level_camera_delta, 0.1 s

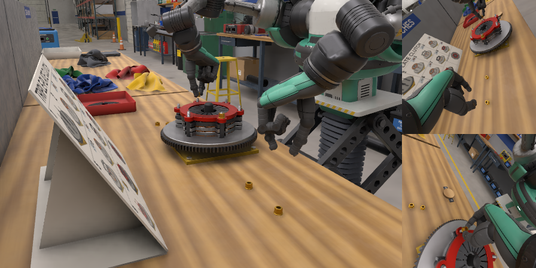R -8 205 968, 1 100 -1, 54 0 84, 1, tips 15 35 124, 16 57 126, 7 45 63, -10 43 56, -22 42 50. L 138 210 548, 0 100 2, 78 1 -62, 11, tips 15 -28 124, 16 -66 125, 7 -44 74, -10 -40 66, -21 -39 59. Base. Camera 342, 0 32 95, 100 1 0

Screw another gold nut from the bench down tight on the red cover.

R500500500500500500499t502513496i502486495m500500500r500500500l501499501 L501536498499498500501t500500500i500500500m500500500r500500500l500500500 B500500500
